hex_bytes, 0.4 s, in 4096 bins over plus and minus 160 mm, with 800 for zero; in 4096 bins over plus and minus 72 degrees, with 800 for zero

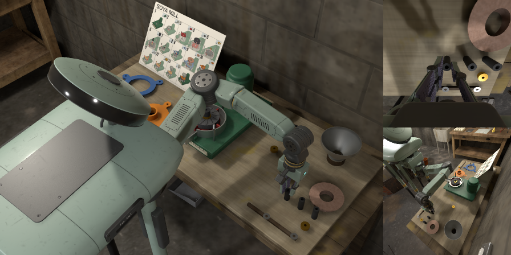R 269 1209 857, 0 100 0, 72 0 -70, 18. Base. Camera 1285, -4 72 69, 100 5 0

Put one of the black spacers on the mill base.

8047E66CD800800800FFD800800800
